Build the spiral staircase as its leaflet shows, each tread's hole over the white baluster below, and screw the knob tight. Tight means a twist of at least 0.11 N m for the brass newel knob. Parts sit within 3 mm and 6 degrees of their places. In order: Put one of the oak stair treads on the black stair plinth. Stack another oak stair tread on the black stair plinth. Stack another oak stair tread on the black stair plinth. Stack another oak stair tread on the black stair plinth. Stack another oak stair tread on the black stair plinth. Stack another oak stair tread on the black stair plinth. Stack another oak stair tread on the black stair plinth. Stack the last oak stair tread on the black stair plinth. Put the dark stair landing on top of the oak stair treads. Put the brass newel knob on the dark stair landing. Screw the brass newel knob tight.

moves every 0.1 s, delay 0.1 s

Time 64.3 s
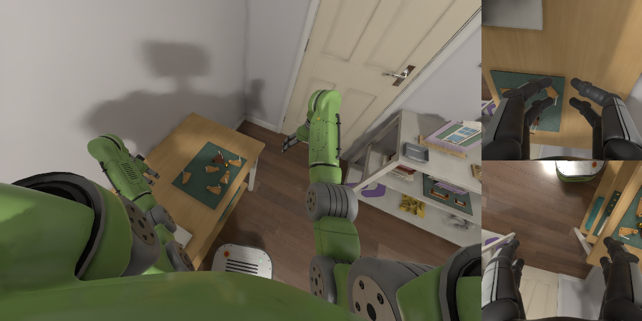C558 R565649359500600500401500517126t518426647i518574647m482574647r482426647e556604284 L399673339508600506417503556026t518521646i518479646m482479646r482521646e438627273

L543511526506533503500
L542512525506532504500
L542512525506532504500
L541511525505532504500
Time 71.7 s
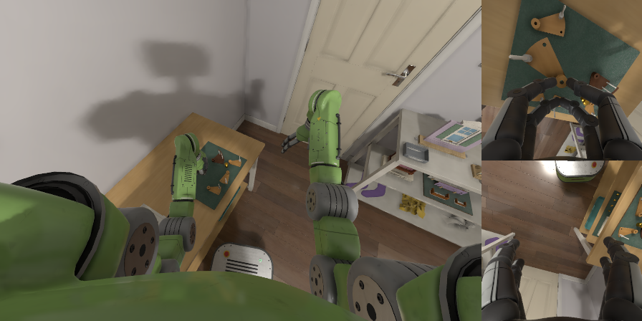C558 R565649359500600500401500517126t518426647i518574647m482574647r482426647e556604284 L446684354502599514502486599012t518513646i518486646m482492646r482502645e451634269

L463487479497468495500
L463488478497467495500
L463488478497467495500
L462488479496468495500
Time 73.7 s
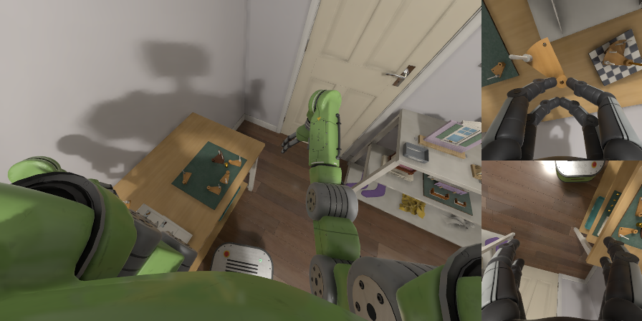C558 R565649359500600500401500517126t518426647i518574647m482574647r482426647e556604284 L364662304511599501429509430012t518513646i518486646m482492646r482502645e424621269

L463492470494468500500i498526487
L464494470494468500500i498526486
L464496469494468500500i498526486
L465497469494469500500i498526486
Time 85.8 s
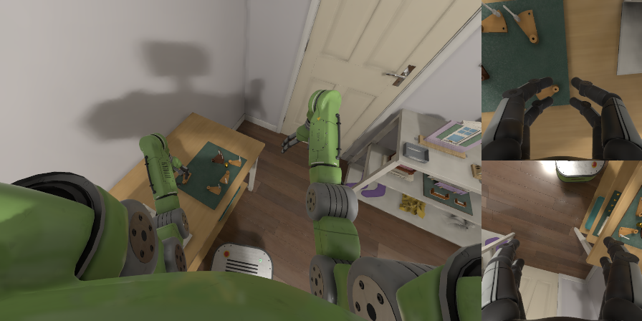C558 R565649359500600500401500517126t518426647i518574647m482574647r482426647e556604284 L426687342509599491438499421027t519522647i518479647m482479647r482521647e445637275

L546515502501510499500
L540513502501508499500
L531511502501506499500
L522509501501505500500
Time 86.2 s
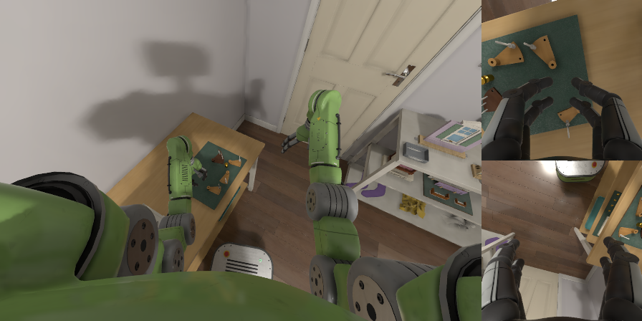C558 R565649359500600500401500517126t518426647i518574647m482574647r482426647e555604284 L447694344508599491427499432027t519522647i518479647m482479647r482521647e450640273

L511505500
hold
hold
hold
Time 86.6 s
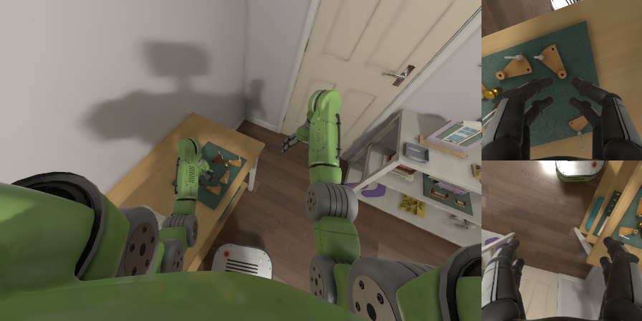C558 R565649359500600500401500517126t518426647i518574647m482574647r482426647e555604284 L451696344507599491425499434027t519522647i518479647m482479647r482521647e451641273

hold
hold
L499500500
hold
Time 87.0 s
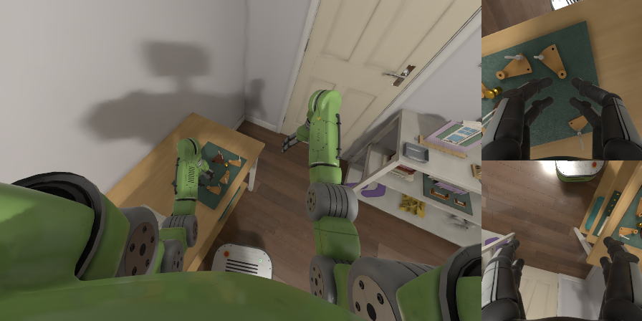C558 R565649359500600500401500517126t518426647i518574647m482574647r482426647e555604284 L451696344507599491425500434027t519522647i518479647m482479647r482521647e451641273

hold
hold
L500508498
L499517497
L499523497
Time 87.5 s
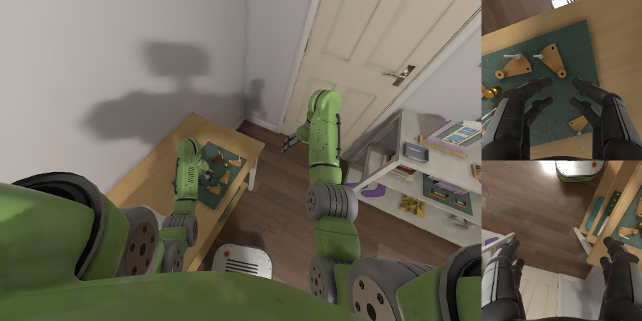C558 R565649359500600500401500517126t518426647i518574647m482574647r482426647e555604284 L451699344507599491425500434027t519522647i518479647m482479647r482521647e451641273

L500524499
L500522499
L500518499t500498500i500502500m500502500r500498500
L500513499t500496499i500505499m500506499r500495499
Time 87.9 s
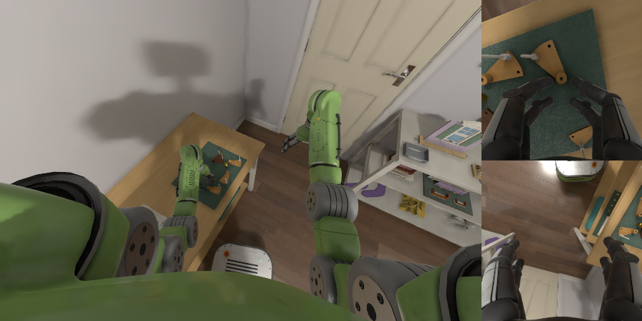C558 R565649359500600500401500517126t518426647i518574647m482574647r482426647e556604284 L451709344507599490425499434027t519522647i518479647m482479647r482521647e451643273

L500508499t500498500i500502500m500502500r500498500
L500504498
hold
hold
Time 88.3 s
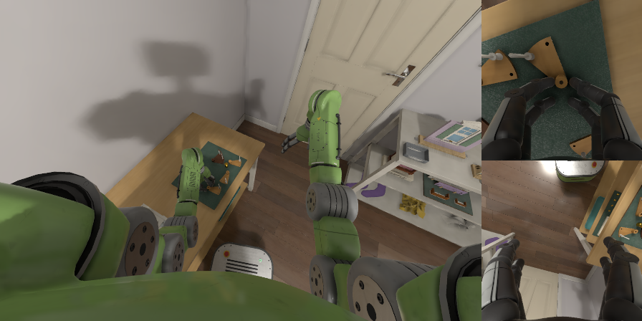C558 R565649359500600500401500517126t518426647i518574647m482574647r482426647e556604284 L451712344507599491425500434022t519519647i518481646m482482647r482519646e451643273

Lt500497500i500502500m500503500r500498500
Lt500495500i500505500m500505500r500495500
Lt500495500
Lt500495500i500505500m500505500r500495500
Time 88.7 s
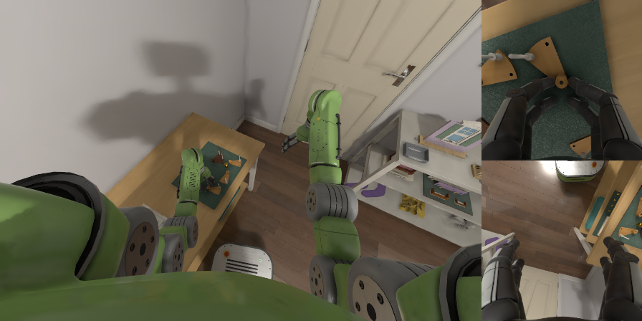C558 R565649359500600500401500517126t518426647i518574647m482574647r482426647e555604284 L451712344507599491425500434016t519516647i518484647m482485647r482515647e451643272

Lt499500500i500500499m500505500r500495500
Lm500505500r500495500
Lm500506500r500495500
Lm500506500r500495500
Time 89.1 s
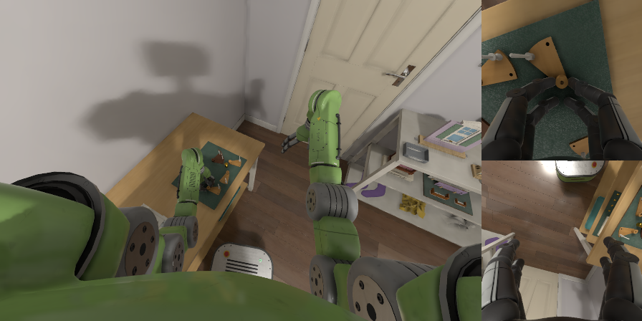C558 R565649359500600500401500517126t518426647i518574647m482574647r482426647e556604284 L451712344507599491425500434016t518516647i518483646m482489647r482511647e451643272

Li500499501m500506500r500495500
Lt500498499m500502499r500499499
Lt500490496i500511496m500511494r500490495
Lt500483493i500522491m500521488r500480489
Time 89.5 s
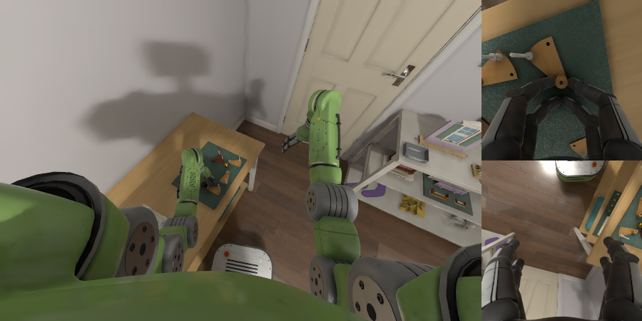C558 R565649359500600500401500517126t518426647i518574647m482574647r482426647e555604284 L451712344507599491425500434015t518514646i518483647m482494646r482507646e451643272

Lt500480491i500528486m500527484r500474485
hold
Lm500525485
Lt501483492
hold
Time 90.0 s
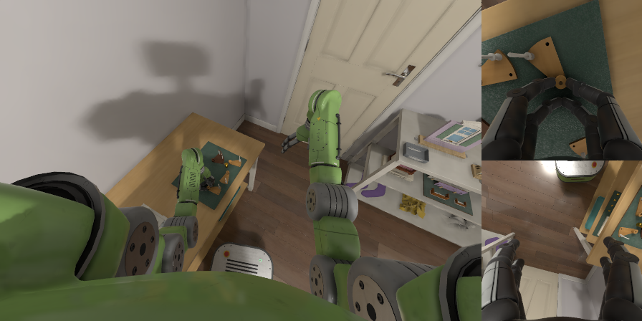C558 R565649359500600500401500517126t518426647i518574647m482574647r482426647e556604284 L451712344507599491425500434011t518512646i518484646m482495645r482505645e451643272

L500497499
L500485499
L499470499
L494459499500498500500
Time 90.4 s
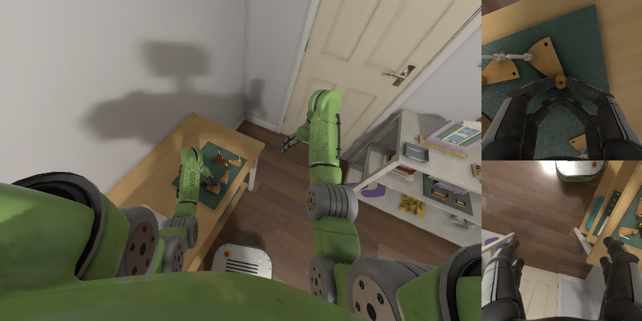C558 R565649359500600500401500517126t518426647i518574647m482574647r482426647e556604284 L451708344507599491425500434011t519512646i518484646m482495645r482505645e451643272

L486456498500496500500
L471462497500492500500
L458470496500487501500
L450478495500484501500
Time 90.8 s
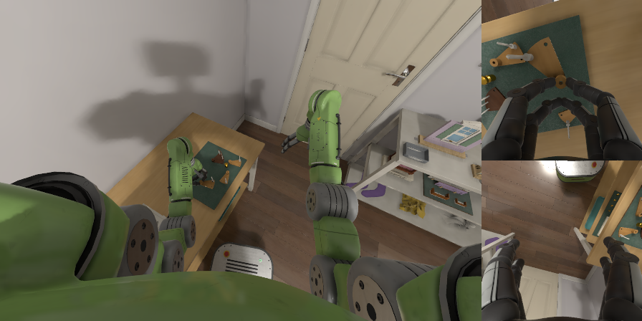C558 R565649359500600500401500517126t518426647i518574647m482574647r482426647e555604284 L442691343508599493431501428011t519512646i518484646m482495645r482505645e449640272

L447482494500484501500
L447484490499483502500
L448484485500482502500
L451484479500482502500
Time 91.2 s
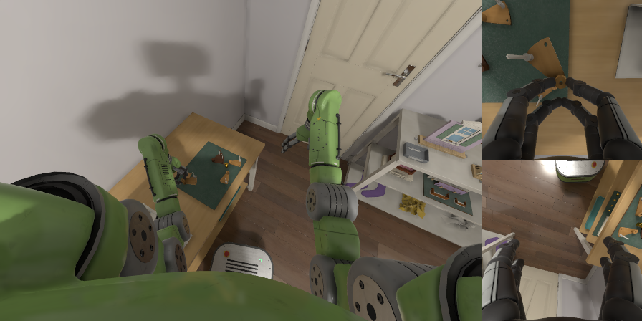C558 R565649359500600500401500517126t518426647i518574647m482574647r482426647e556604284 L417683339508600496454500411011t519512646i518484646m482495645r482505645e444637273

L453484473500482501500
L455484471500482501500
L455485470500482501500
L456485469500482501500t499483491i501527487
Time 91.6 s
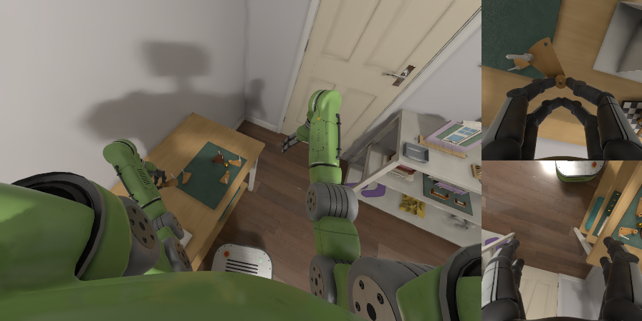C558 R565649359500600500401500517126t518426647i518574647m482574647r482426647e556604284 L397676328509600499479501402011t519512646i518484646m482495645r482505645e439635271

L456485470500481501500i501527487
L456485470500481501500i501527487
L456484470500482501500i502527487
L457484469500482501500t500483492i502527487
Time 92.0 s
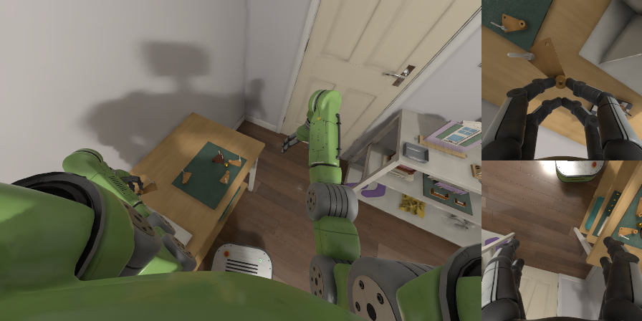C558 R565649359500600500401500517126t518426647i518574647m482574647r482426647e556604284 L378670315508600502506502400011t518512646i518484646m482495645r482505645e432631270

L457485469500481500500i502527487
L457484470500481500500i502527487
L458484470500482500500i501527487
L459485469501482500500i501527487
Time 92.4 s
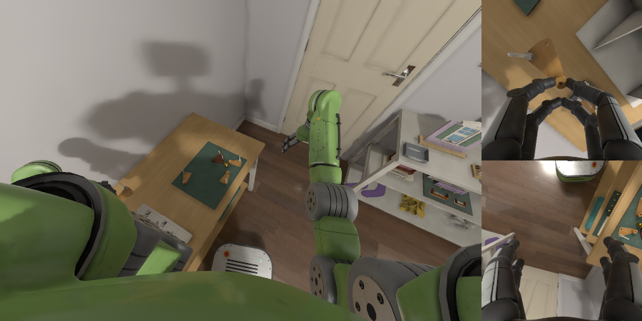C558 R565649359500600500401500517126t518426647i518574647m482574647r482426647e556604284 L360664303508600505534502406011t518512646i518484646m482495645r482505645e421626269

L460486468501482500500i501527487
L463489464500482500500i501527487
L466492460500482500500i501527487
L470496455500482500500i501527487
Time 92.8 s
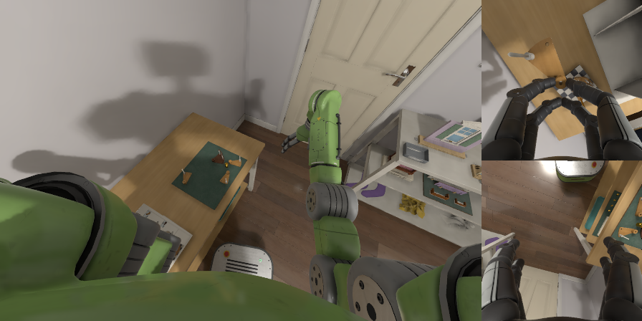C558 R566649359500600500401500517126t518426647i518574647m482574647r482426647e556604284 L345660290508599507555502417011t518512646i518484646m482495645r482505645e412622266

L474499453501484500500i501527487
L478500456501485500500i501527487
L482501462500487499500i501527487
L487502471500490499500i501527487
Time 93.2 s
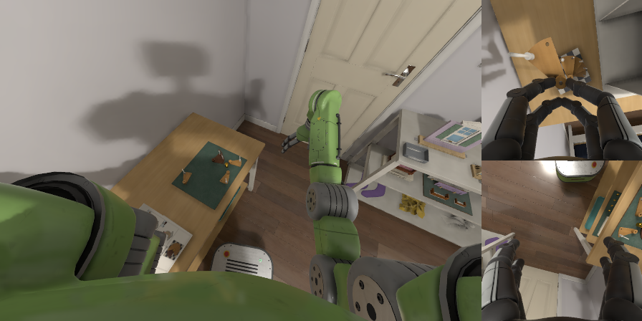C558 R566649359500600500401500517126t518426647i518574647m482574647r482426647e556604285 L333660270508599511575501434011t518512646i518484646m482495645r482505645e401620258

L491503479500493500500i501527487
L495502488i501527487
Li501527487
Li501527487
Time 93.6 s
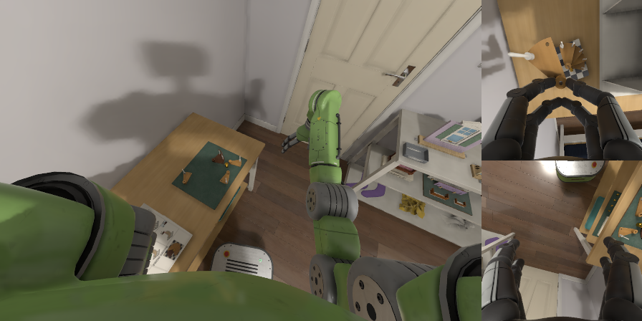C558 R566649359500600500401500517126t518426647i518574647m482574647r482426647e556604285 L330661265507599511579501438011t518512646i518484646m482495645r482505645e399621256

Li501527487
Li501527487
Li501527487
L502499498i501527487
Li501527487
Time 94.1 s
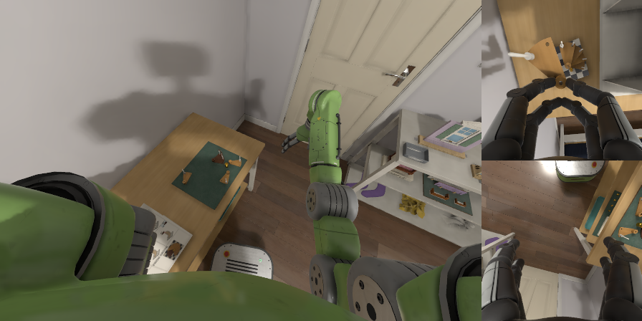C558 R566649359500600500401500517126t518426647i518574647m482574647r482426647e556604285 L330661264507599511579501438011t518512646i518484646m482495645r482505645e399621256

Li501527487
Li501527487
Li501527487
Li501527487
L504499499
L510500499501501500500
L513501500
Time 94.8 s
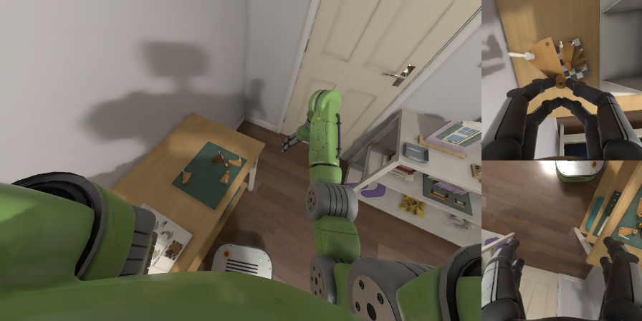C558 R566649359500600500401500517126t518426647i518574647m482574647r482426647e556604285 L331661264507599511579501438011t518512646i518484646m482495645r482505645e401621255

L512500500501502500500
L509500499
L506500499
L504502499500500499500
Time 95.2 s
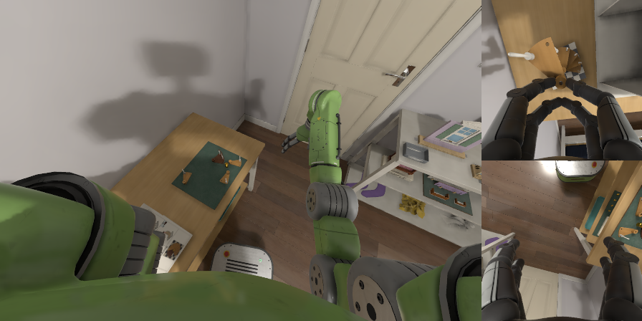C558 R566649359500600500401500517126t518426647i518574647m482574647r482426647e556604285 L335662265507599512577502437011t518512646i518484646m482495645r482505645e404623255

L502503499
L501505499
L500505499
L501505499
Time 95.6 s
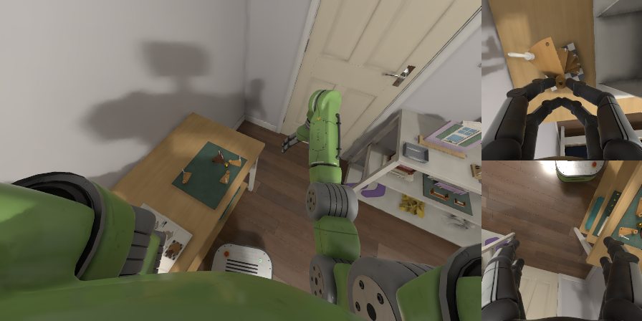C558 R566649359500600500401500517126t518426647i518574647m482574647r482426647e556604285 L336663265508599512577501437011t518512646i518484646m482495645r482505645e405623255

L501506499
L501507499
L501505499
L501503499
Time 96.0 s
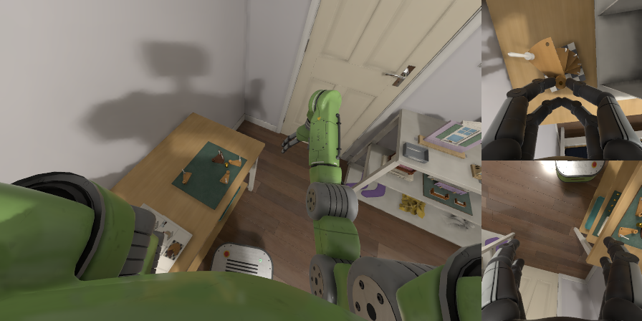C558 R566649359500600500401500517126t518426647i518574647m482574647r482426647e556604285 L336667265508599512577501437011t518512646i518484646m482495645r482505645e405625255

L500501498
hold
L502502498
hold
